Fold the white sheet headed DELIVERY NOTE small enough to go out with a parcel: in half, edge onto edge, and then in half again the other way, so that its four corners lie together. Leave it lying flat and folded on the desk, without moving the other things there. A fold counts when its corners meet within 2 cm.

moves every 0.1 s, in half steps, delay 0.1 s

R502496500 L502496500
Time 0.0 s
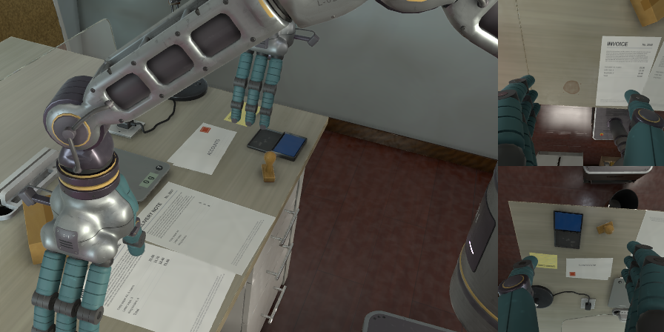C537 R520683577500600500469500405202t500381732i537616735m500616735r463616735e607524569 L450686409500600500530500595202t500620732i537383734m500383734r463383734e543538402

R505496493498502500500t500506500i500494500m500494500r500494500 L503496505500504500500
R505498485497506503500t500511500i500489500m500489500r500489500 L506498511500512500500
R510498469491514504500t500511500i500489500m500489500r500489500 L511500520500522500500
R512498450485522505500t500509499i500489499m500489499r500489499 L512500526500530500500
R515500439483526508500t500507499i500489499m500489499r500489499 L513500532500534498500
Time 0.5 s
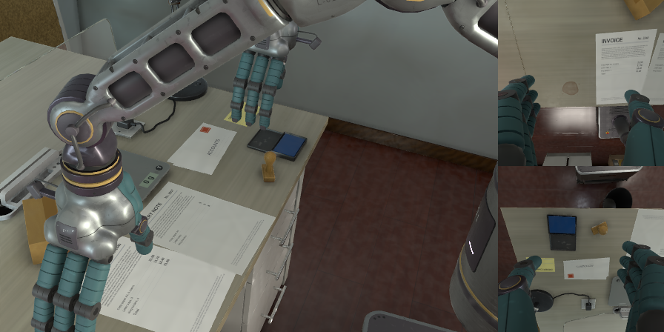C537 R522683571497600494459493409182t500393732i537603735m500603735r463603735e609523569 L451687413500600500544500590202t500620732i537383734m500383734r463383734e543537402

R517502437481528508500t500506500i500489500m500489500r500489500 L514502534500536498500
R517500437479528509500t500506500i500488500m500488500r500488500 L513502532500536498500
R515500437479528509500t500508500i500487500m500487500r500487500 L511502530500534498500
R515500435479528509500t500508500i500488500m500488500r500488500 L511500530502534498500
R515500437479528509500t500509500i500488500m500488500r500488500 L513502530502534498500
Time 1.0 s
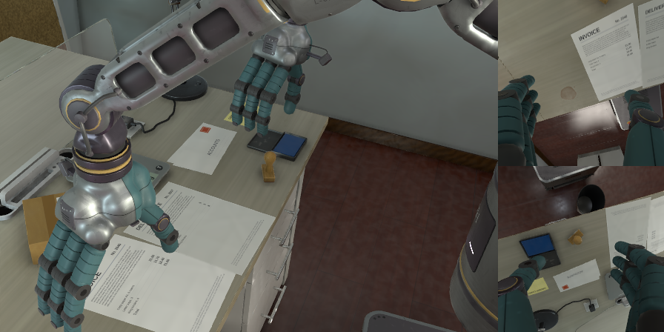C537 R525685553485597481438476426153t500403732i537584734m500584734r463584734e615519571 L453688421502600499572499569202t500620732i537383734m500383734r463383734e543538404

R517500437479528509500t500509499i500488500m500488500r500488500 L513502530502534498500
R518502435477526509500t500510499i500488500m500488500r500488500 L513502530500536498500
R517502435477526509500t500511499i500488500m500488500r500488500 L510500528500536500500
R516504435479528507500t500511500i500488500m500488500r500488500 L512500528500534500500
R516508433479528507500t500511500i500488500m500488500r500488500 L512500528502534498500
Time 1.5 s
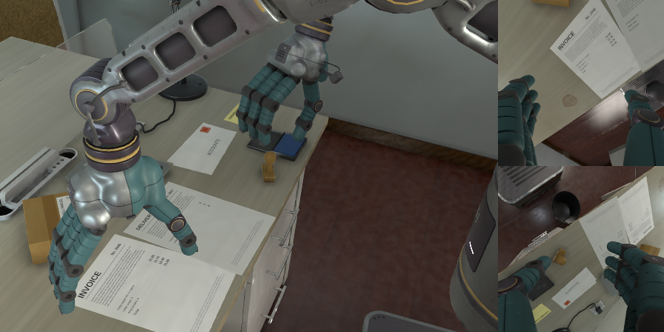C537 R528686535471591470423459450122t500417731i537567734m500567734r463567734e621518575 L456690429503600498591498541202t500620732i537383734m500383734r463383734e542539405

R516510433477526509500t500512500i500488500m500488500r500488500 L511502530502534498500
R516514433477526509500t500512500i500488500m500488500r500488500 L510502528500534498500
R516516433479528509500t500511500i500488500m500488500r500488500 L511502530500534498500
R518518431479528509500t500512500i500488500m500488500r500488500 L512502528500534500500
R518522431480526511500t500512500i500488500m500488500r500488500 L513504530502534500500
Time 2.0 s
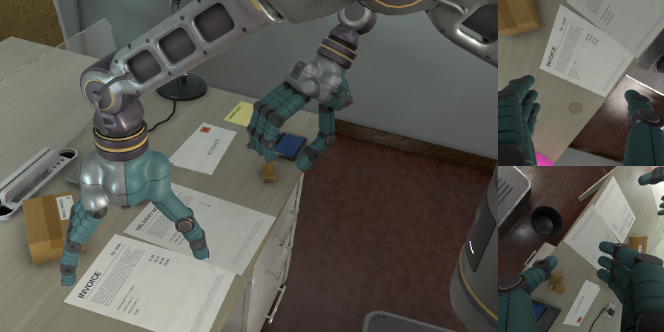C537 R531690517456583465417447480088t500433732i537549735m500549735r463549735e622527584 L459691437504600497600496508202t500620732i537383734m500383734r463383734e541541407

R518528431478526511500t500512500i500488500m500488500r500488500 L513504532502536498500
R516532431477528509500t500512500i500488500m500488500r500488500 L513506530500534498500
R516538431477528509500t500512500i500495500m500495500r500495500 L511508530500534498500
R516540431480528511500t500512500i500495500m500495500r500495500 L511508530500534498500
R516542433480526511500t500512500e478662550 L513510530500534498500e491522506
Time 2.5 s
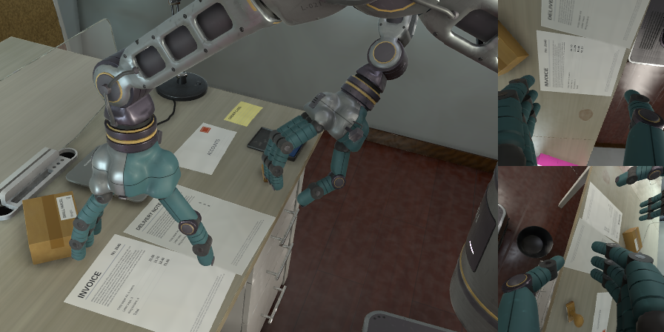C537 R534700499440572465421440512058t500450732i537536734m500536734r463536734e617555598 L461694445505600495596494474202t500620732i537383734m500383734r463383734e540543410

R516538435479524509500t500512500e484666538 L513510532502534500500
R513530448483520508500t500507500i500499500m500499500r500499500e487640523 L513512530502536500500
R508520463489514506500t500504499i500496499m500496499r500496499e490604510 L513512532500536498500
R506512480495506503500t500502500i500499500m500499500r500499500 L513516532500534498500
L513518532500534498500
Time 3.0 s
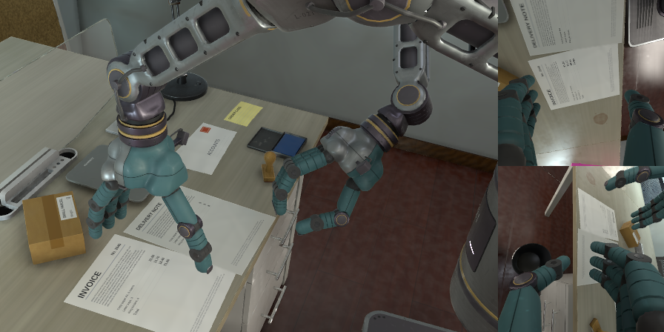C537 R537707488431565468428438532043t500460731i537532734m500532734r463532734e613585603 L464698454505600494582493443202t500620732i537383734m500383734r463383734e539547412

R502498498t500508498i500497499m500498499r500498499 L513522530500534500500
Rt500501500i500501500m500501500r500501500 L511524532502534500500
R502496500500500500500t500501500i500499500m500499500r500499500 L513528532502534500500
Rt500504499i500499500m500498500r500498500 L512530528500534500500
Rt500499500i500501500m500501500r500501500 L513528530500534500500
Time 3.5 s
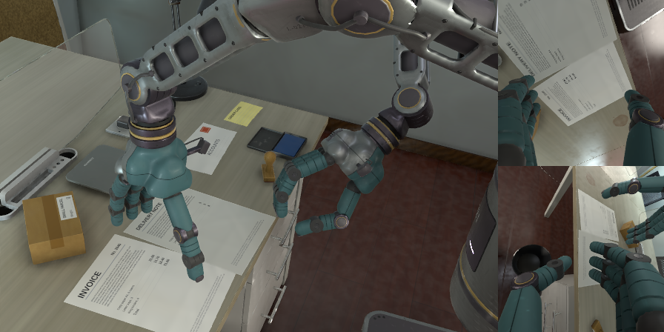C537 R537707488431565468428438532039t500464731i537531734m500531734r463531734e613585603 L467706462504600492558491419202t500620732i537383734m500383734r463383734e536553416

Rt500504500i500499500m500499500r500499500 L513530530502536500500
Rt500499502i500502501m500503501r500503501 L510526527502530500500
L508520519500522500500
Rt500499501 L506508511500512500500
Ri500501500m500501500r500501500
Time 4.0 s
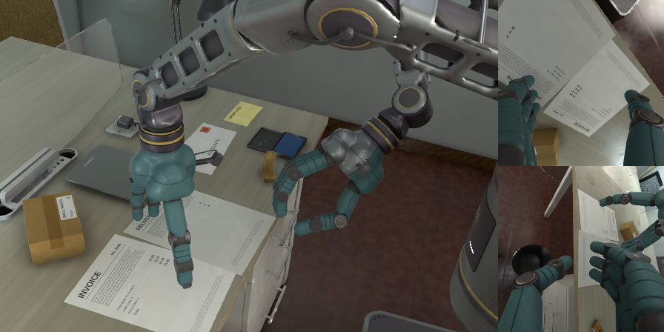C537 R537707488431565468428438532040t500464732i537532735m500533735r463533735e613585603 L469713469504600491536490407202t500620732i537383734m500383734r463383734e535558420

L502496500502500502500
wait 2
L502496500500500500500
hold
R502496498
R503494497
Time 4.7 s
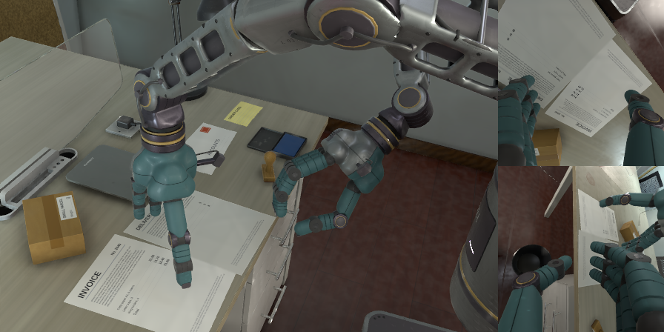C537 R537707488431565468428438532041t500464732i537533735m500533735r463533735e613585603 L469713469503600492536491407202t500620732i537383734m500383734r463383734e535558419

hold
hold
R500500500 L502498498
R500506500501500504500 L501504494
R500516502504500509500 L500512492
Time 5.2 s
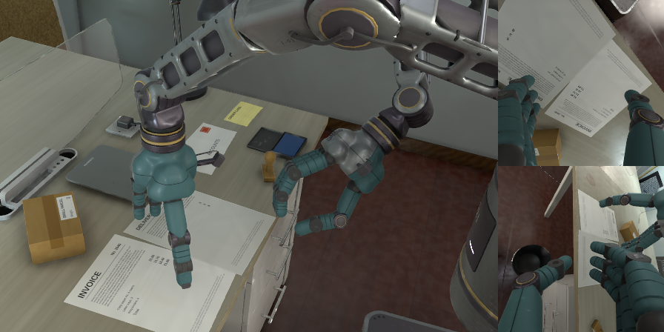C537 R537708488430564468428438531041t500464732i537533735m500533735r463533735e613586603 L469713468503600492536491407202t500620732i537383734m500383734r463383734e535558419

R501532506506498519500 L500522490
R498544511509498525500 L499526488
R501554512510498528500e531626512 L500526492
R501554512511498530500e539626508 L499522496
R501554512510498528500e539616502 L502520500
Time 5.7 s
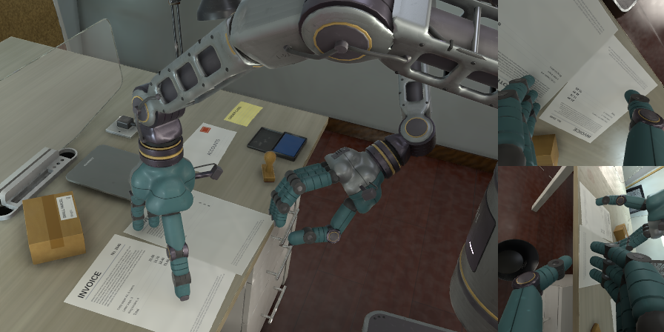C537 R536720490418550471443421523041t500464732i537533735m500534735r463534735e619613606 L469721466503600492536491407202t500620732i537383734m500383734r463383734e533563419

R500550510510498526500e534600495 L502514500
R501540506509498521500e525574494
R501524504507498513500 L505510497
R500510502 L512508497
L522506497493498497500
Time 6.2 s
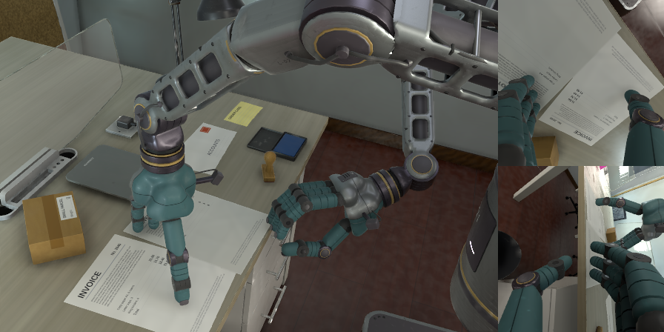C537 R535729492412538472457411517041t500464732i537533735m500534735r463534735e625630605 L469722467502600495536495407202t500620732i537382734m500382734r463382734e533563417

L538506498
L553504497493498497500i500502501m500502501
L559504497r500502501
L559504499493500495500i500503501
R500498500 L559504497i500504501m500503501r500502501
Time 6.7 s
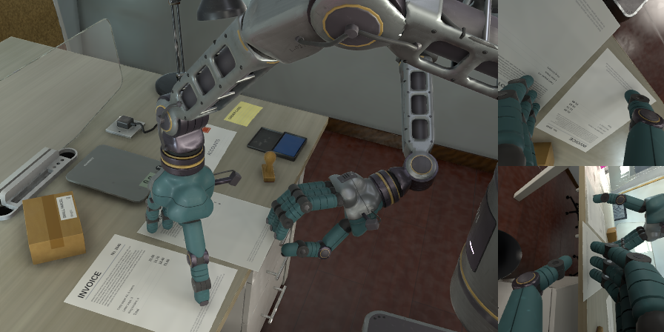C537 R535729492412538472456412517041t500464732i537533735m500534735r463534735e625630605 L480722467501600495539495408202t500620732i537381734m500382734r463382734e536555418

Rt500503500i500497500m500497500r500497500 L556504496492500493500i500504502r500502501e501498516
R502492500t500506500i500495500m500495500r500495500 L544504496i500504502m500503501r500503501e499506515
R504488499i500495500m500495500r500495500 L530504498493500495500i500504502m500503501e498512517
R504488499t500506500i500495500m500495500r500495500 L518504498m500503501
R503488497t500506500i500495500m500495500r500495500 L512504497
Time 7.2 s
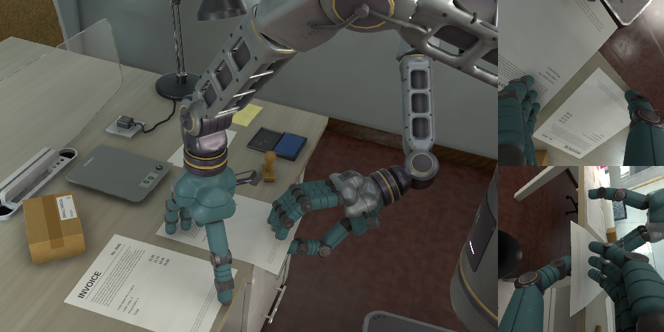C537 R536727492412539472456412517030t500470732i537528735m500529735r463529735e625628605 L489722467501600495541495409202t500620732i537382734m500383734r463384735e537551418

R503488497t500506500i500495500m500495500r500495500 Lm500503501
R503488497t500505500i500495500m500495500r500495500 Li500505501
R503488497t500505500i500495500m500495500r500495500
R505486497t500505500i500495500m500495500r500495500
R506486499t500505500i500495500m500495500r500495500 Li500504502
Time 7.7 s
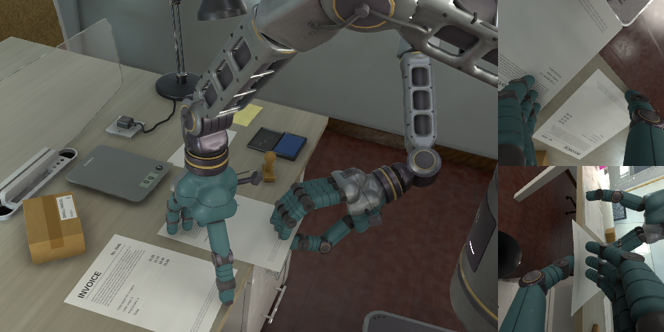C537 R537725492412539472456412517015t500477732i537521735m500521735r463521735e625627605 L489722467502600495541495409202t500620732i537384734m500384734r463384735e537551418

R504488499t500505500i500495500m500495500r500495500 Li500503502m500502501
Rt500505500i500495500m500495500r500495500
R503496497t500505500i500495500m500495500r500495500
R505500497t500505500i500495500m500495500r500495500
R505502497t500505500i500495500m500495500r500495500 Lr500501500
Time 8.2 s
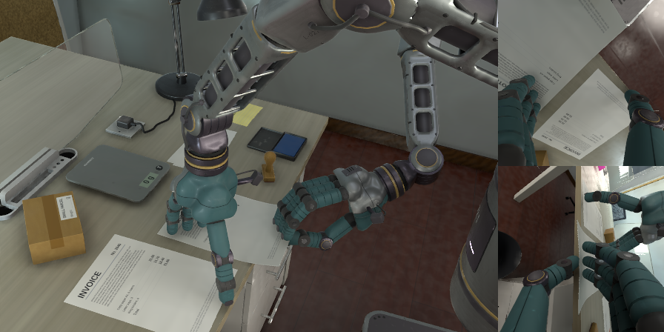C537 R537724492412539472456412517001t500484732i537514735m500514735r463514735e625626606 L489722467502600496540495409202t500620732i537384735m500384735r463384735e537551417

Rt500505500i500494500m500495500r500495500
Rt500506500i500494500m500494500r500495500 Li500502501
Rt500507499i500494500m500493499r500494500
Rt500504498i500499499m500496498r500499499 Lm500501501r500501501
Rt500507497i500498499m500494497r500498499
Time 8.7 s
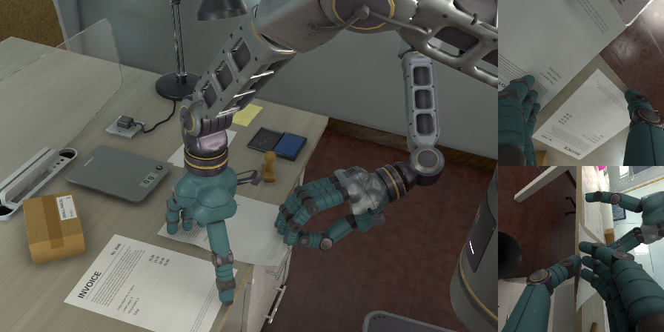C537 R538724491412539472456412517000t500486734i537506735m500513737r463508735e625627605 L489722467502600496540495409202t500620732i537384735m500383735r463383734e537551417

Rt500508497m500493497r500498499 Lr500501501
Ri500498500
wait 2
Li500502500
L505500497
L505490497
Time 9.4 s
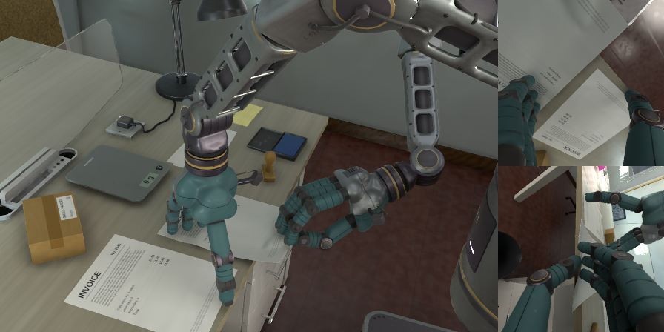C537 R538724491412539472456412517000t500487734i537505734m500514736r463506734e625627605 L489722467502600495540495409202t500620732i537384735m500383735r463383735e537551417

L497476497
L483464496494502499500i500499500r500501500
L463462490495502503500m500500499
L440478480493500508500m500499499r500499500
L427492475494500510500i500499500
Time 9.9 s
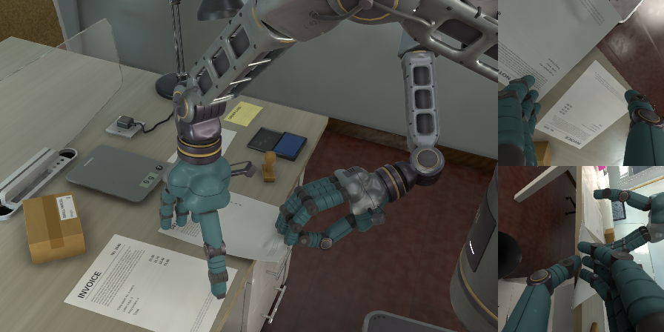C537 R538724491412539472456412517000t500487734i537505734m500514736r463506734e625627605 L482715464500600491540492409202t500619732i537384735m500384735r463384735e538549418

L427498475496500509500r500499500
L440502478496500509500
L464516485498500509500
R500492500498500498500 L484526493
R497482503497500495500 L497526497
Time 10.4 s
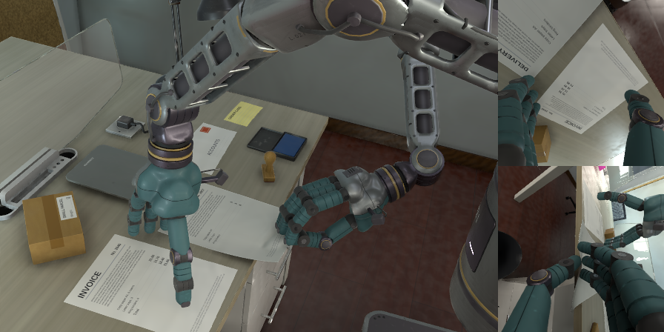C537 R537724491412539472456412517000t500487734i537505734m500514736r463506734e625626606 L468719460495599488540491409202t500619732i537383735m500384735r463383735e536555420

R491468504495500487500 L502516500
R485450505491500475500 L502508500
R477442507489500470500
R471444508488500466500e469350497 L503504497i500501501e495514515
R468452511488498466500e475352489 Le496514511
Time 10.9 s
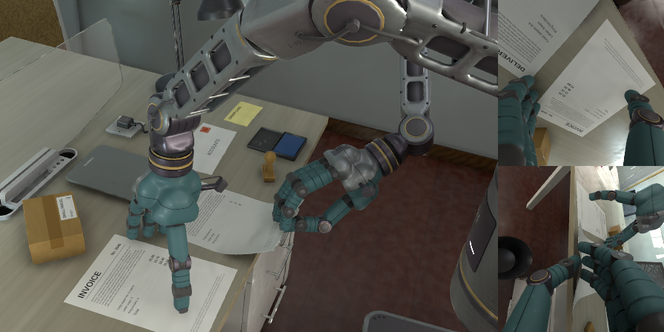C537 R533713493422555469438426525000t500487734i537505734m500514736r463506734e618598607 L468721460494599490540493409202t500619732i537382734m500384735r463383735e535556419

R466456514486498466500e479352480 Li500502501
R464460514486498466500e481364469
R460464515489500468500
R459468517489500468500 L504502499i500502500
R455470518488500466500 Li500503500
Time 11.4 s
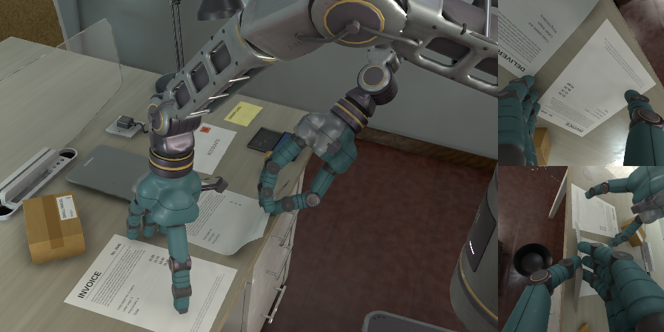C537 R523704497442571461418452532000t500487734i537504734m500514736r463506734e613563599 L468721460493599490540494408202t500619732i537382734m500384735r463383735e535556418

R449474521488500466500
R442478523489500468500 Li500503501
R438486526489500468500
R433492529491500467500
R430500528491500467500
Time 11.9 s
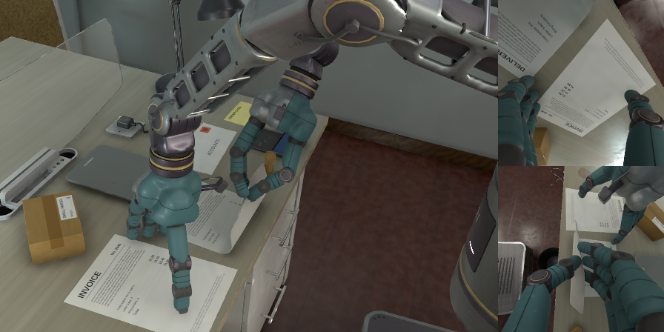C537 R508700503467580450408484536000t500487734i537504734m500514736r463506734e600544578 L468721460493599490540494409202t500619732i537382734m500384735r463383735e535556419

R428508528491500467500 Li500504502
R431520529491500469500
R434526527494502471500
R440532523494502475500 Li500504502
R443536521495502479500
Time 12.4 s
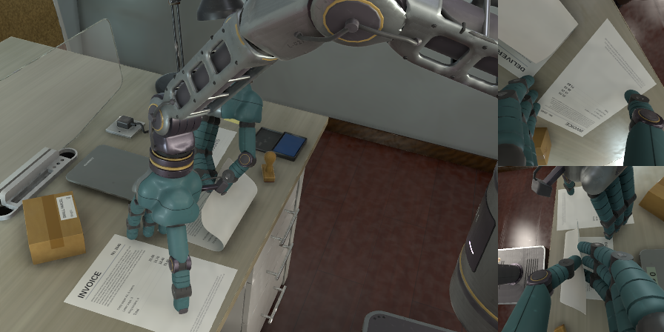C537 R490705510492580441408517535000t500487734i537504734m500514736r463506734e580559561 L468721460493599490540494408202t500619732i537382734m500384735r463383735e536556418

R449540521494502483500 Li500504502
R455544518495502487500 Li500505502
R461548519498502492500
R472542512499504496500
R483532508500504498500
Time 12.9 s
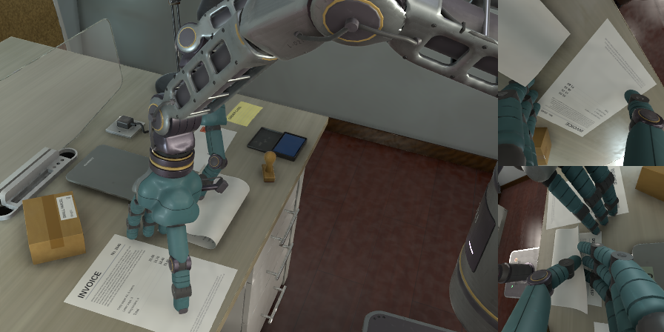C537 R478715514504578437411531534000t500487734i537504734m500514736r463506734e569588552 L468721460493599490540494408202t500619732i537383735m500384735r463383735e536555418

R493520506 L501492496
L498478492495498497500
L497462476497494495500
L499452457499490496500i500499500
R502496500 L523454444503482497500i500497499
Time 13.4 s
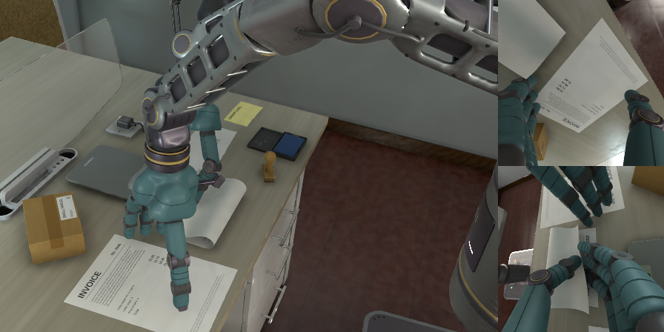C537 R477718515503578437412531535000t500487734i537504734m500514736r463506734e569591551 L467715455496599489543492410202t500619732i537387736m500383735r463383735e537552415

R498496500500500502500 L555462443505476497500
R497496503 L582474455506474499500i500498499
R497498503 L598482470506476501500
R498498502 L604488481506476499500
L605490491506476499500
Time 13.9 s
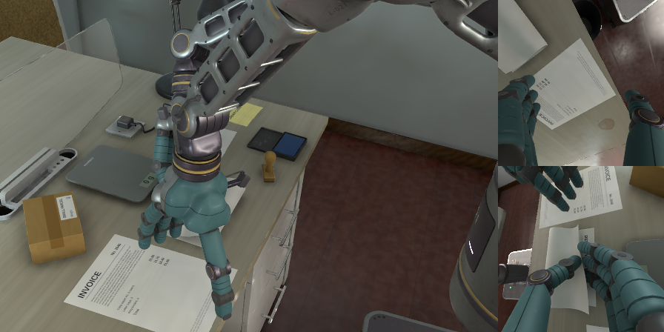C537 R475717516503578437411531534000t500487734i537504734m500514736r463506734e569594551 L488709445496600495563499422202t500619732i537384735m500383735r463383735e545533406

L596496516506478499500
L586502547506478499500
L571506572504480501500e506492564
L562508587502482502500e506498583
L557510590502484502500e510502594
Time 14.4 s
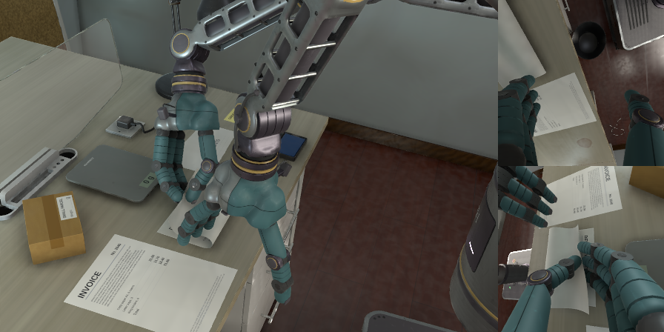C537 R475717516502578437411531535000t500487734i537504734m500514736r463506734e569594551 L509710458493600501578506437202t500619732i537384735m500383735r463383735e552524420

L555510592505484503500
R502496500 L555510590505484503500
L556508590505484505500
L556510588505484505500
L554510588505484505500
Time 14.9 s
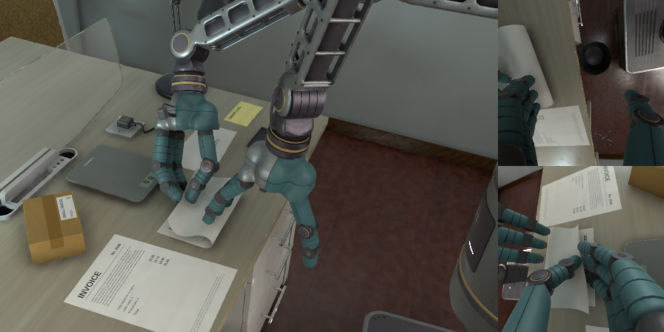C537 R475718516502578437411531535000t500487734i537504734m500514736r463506734e569594551 L523714483488599504587512452202t500619732i537384735m500383735r463383735e562523451

L551510585505486505500
L548508580505486505500
L539504559503490503500
L527502539503494503500
L512500518
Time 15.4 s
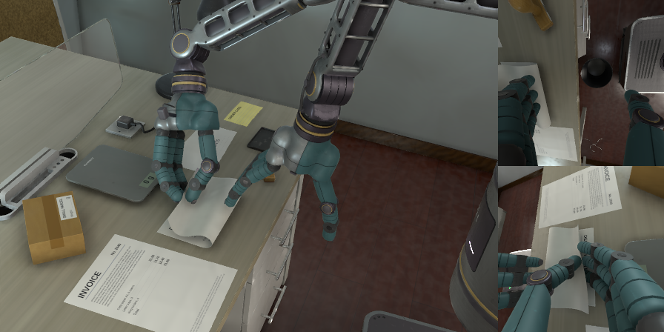C537 R475718516502578437411531535000t500487734i537504734m500514736r463506734e568594551 L533716501484599506591517463202t500619732i537384735m500383735r463383735e577525475

L505498505502500500500
hold
hold
hold
hold
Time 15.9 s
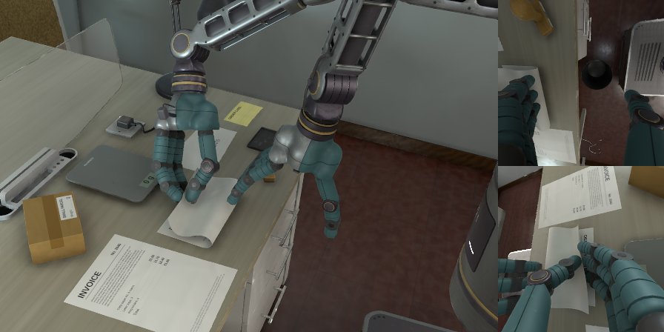C537 R475718516502578437411531535000t500487734i537504734m500514736r463506734e569594551 L534716502484599506591517463202t500619732i537384735m500383735r463383735e577525475

R503496497
R503496495 L503494495
hold
hold
hold
R506496499 L499506504
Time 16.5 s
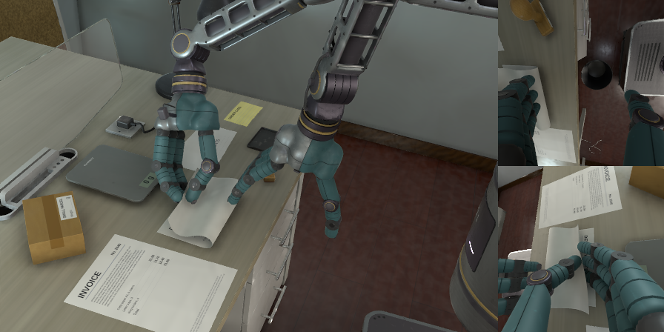C537 R475717516502578437411531535000t500487734i537504734m500514736r463506734e569593551 L534716502484598506591517463202t500619732i537384735m500383735r463383735e577524475

R508496500 L496518511
R506496501 L498528511
L501536504
L500538500
L503536495
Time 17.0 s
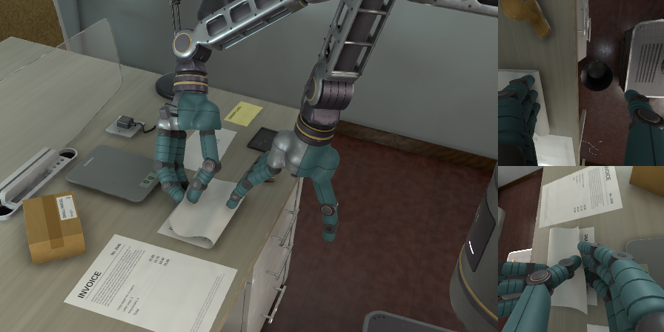C537 R476718516502578437411531535000t500487734i537504734m500514736r463506734e569592552 L533723504484599506592517463202t500619732i537384735m500383735r463383735e575532480

L503530495
L503524497
L502512500
L503504497r500502500
L503492497
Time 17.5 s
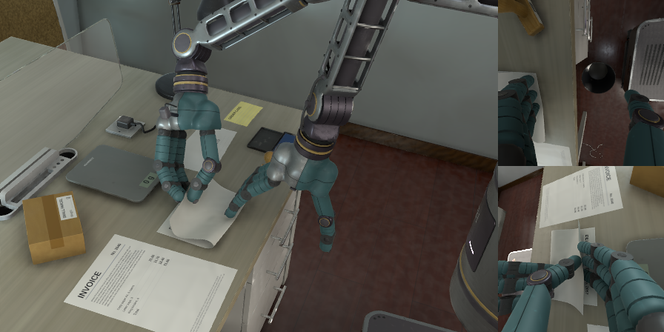C537 R476717516502578437411531535000t500487734i537504734m500514736r463506734e569592551 L533729504482598507591519464202t500619732i537382734m500382734r463381734e577536486

L505476495m500502501r500503501
L503452487
L501440477r500500501
L485456452m500499500r500499500
L470482427m500499500
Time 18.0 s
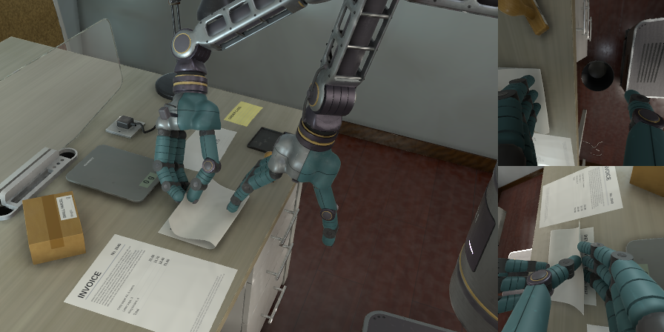C537 R476717516502578437411531535000t500487734i537504734m500514736r463506734e569592551 L533720501483598507591518463202t500620732i537383735m500384735r463383735e576527476

L461496414
L464500418
L475510440
R503494497 L488522462
L494532483
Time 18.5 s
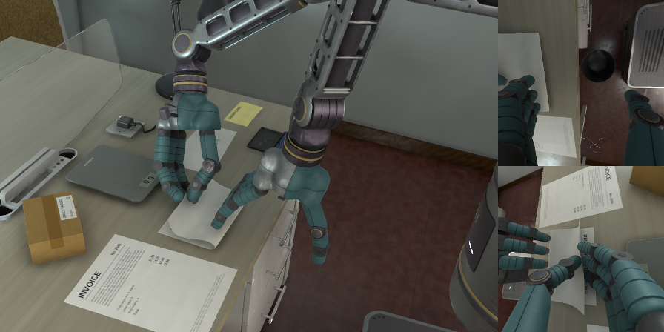C537 R476717516502578437411531535000t500487734i537504734m500514736r463506734e569592552 L525721482484599507591517463202t500620732i537383735m500383735r463383735e565528464

L499536494
L502532500
Rt500506497i500501500 L504526499
R504490499t500500498i500507501m500499499r500507501 L502512500
R502486500t500487499i500517501m500511499r500518501 Lm500502500r500502500
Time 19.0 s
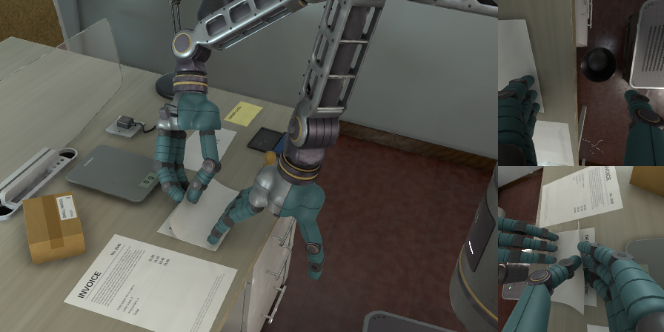C537 R476717516502578437411531535000t500487733i537505734m500514736r463506734e569592552 L524729481483598507591519464202t500620732i537382734m500381734r463381734e565535471

R500486498500500502500t500480498i500520499m500515498r500526500 L502496500495500489500
R498484498501500504500t500479499i500516499m500517499r500522500 L500486500491500479500r500503501e418502370
R490484500504500507500i500516500m500512500 L494478501488500472500m500503501e403510339
R483482506505500511500t500493500 L492474500487502470500i500503501m500504502r500504502e409526346
R473476510508500517500 L494474501489500470500e423540372
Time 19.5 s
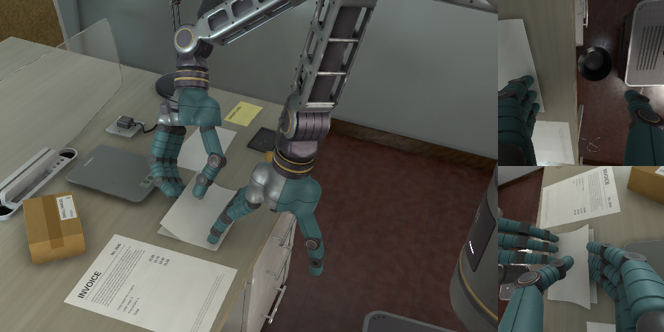C537 R474714516499579438410526535037t500466732i537529734m500531735r463533735e570586553 L523726482493600501593507463202t500620732i537382734m500382734r463383734e554534451

R468464515509500525500 L496480499492502473500i500503501e440544405
R475446509510500528500 L499488488496508480500i500503501e457538434
R493434506512500528500 L498496474497516488500e469530452
R518426500512500528500 L495502458499526494500r500501500e476522456
R544430496510500527500 L491504449499532494500i500503501e477520452
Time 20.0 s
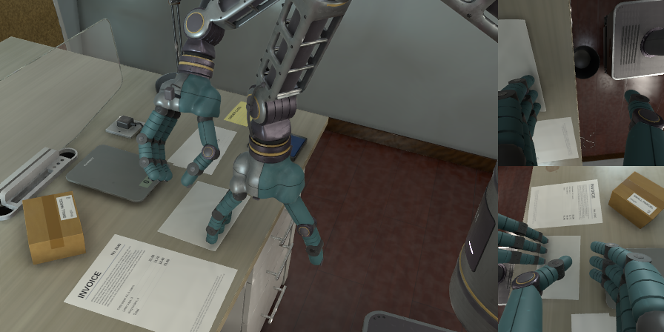C537 R468703519480582446407501537040t500464732i537534735m500533735r463534735e578562559 L522721479505600496589494455202t500620732i537383734m500383735r463384735e547537436

R569446497509500523500 L488502447499532494500r500501500
R586466500509500521500 L485502450497532495500
R597480501507498521500 L482502453497532497500i500502501r500501500
R605486504505498521500 L478502456495534497500
R605490502504498520500 L476502458495534497500
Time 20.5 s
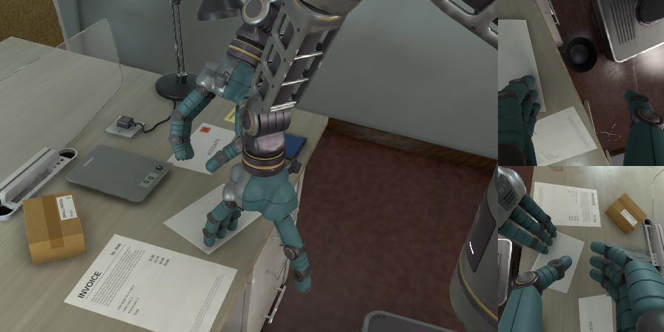C537 R488692520459580455410475537040t500464732i537534735m500533735r463534735e601541577 L517722467504600496570494429202t500619732i537384735m500383735r463384734e544538424

R597496495504496518500 L477502462495530497500r500500501
R590502489503496516500 L476502466495528497500
R591514474503498516500 L470502468496532499500r500500501
R591524460503498516500 L468502466496536499500i500501501
R589532446501498514500e549600573 L467502468495536497500
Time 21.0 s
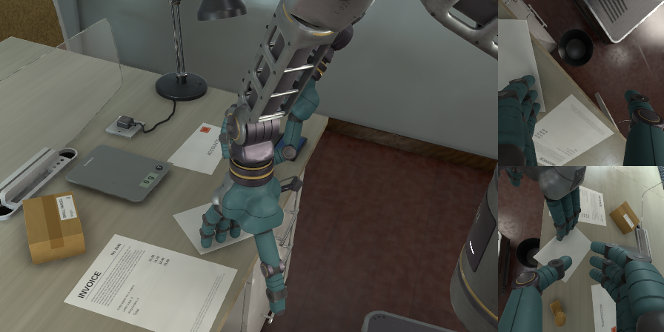C537 R513693517445574462417456534040t500464732i537534735m500533735r463534735e622549599 L510722458503600494544494410202t500619732i537384735m500383735r463383735e542540415

R581536439501496514500e536612564 L465502473496536499500
R578540436501496514500e526616552 L462502478494536499500r500501500
R580540433501498514500e517620539 L463502479494536499500
R580540433503500514500e511628530 L463504481494536499500
R576538436503500512500e507626521 L466504483496536501500m500502500
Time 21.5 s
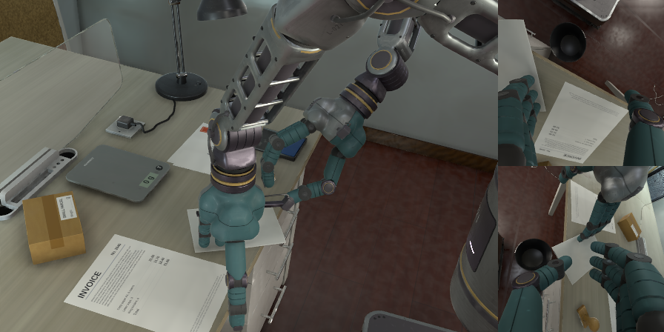C537 R535703501435568464424443530040t500464732i537534735m500533735r463534735e629579611 L500721453501600493510493401202t500619732i537383735m500383735r463384735e540545407

R570534444502498510500e507612513 L464504487496536501500
R558530455502498508500 L465502489494536501500
R540522467501498506500 L466502493494536501500i500503501
R524512478 L468502493495534503500
R512504489500498500500 L474502495495528503500
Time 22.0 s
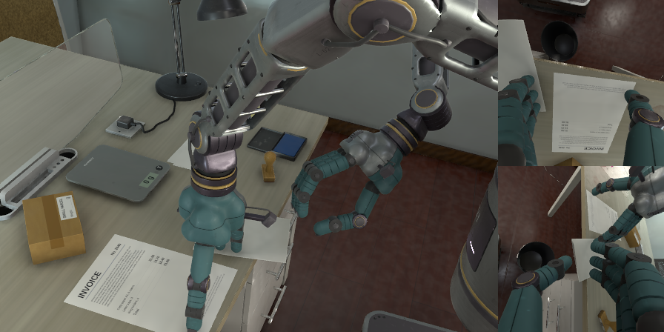C537 R550710490429562466429435528040t500464732i537534735m500533735r463534735e631602613 L490722451499600494475494403202t500619732i537383735m500384734r463383735e538550401

L483502496495520503500m500500501
R502498500500500498500 L493502497495512503500
Li500504501
hold
Li500504501
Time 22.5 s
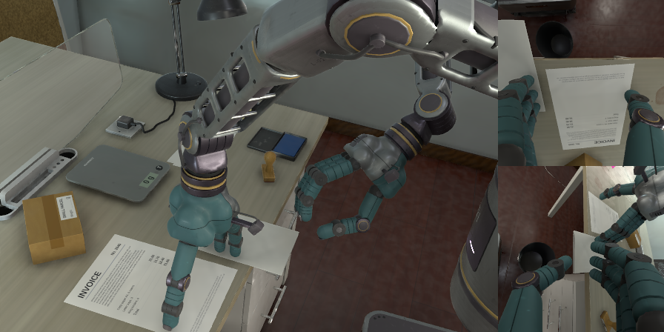C537 R550711489430563466429436528040t500464732i537534735m500533735r463534735e631602613 L486722451497600494463494407202t500619732i537383735m500383735r463383735e537551400

L503502497494500501500
hold
R500498500
R500498502
Lr500501500
